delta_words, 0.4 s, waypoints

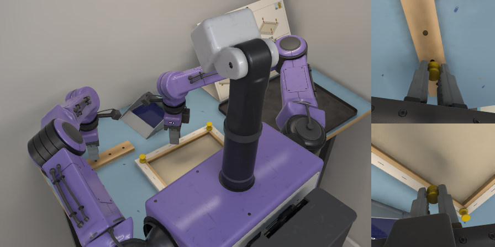R -38 924 943, 0 100 0, -13 0 -99, 18. L -292 950 902, -1 100 1, 22 1 -97, 18. Base. Camera 1005, 0 68 74, 100 1 0

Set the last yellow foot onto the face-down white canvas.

R right 0 close 18 L left 9 up 27 near 159 ccw 17 close 18 B500500500
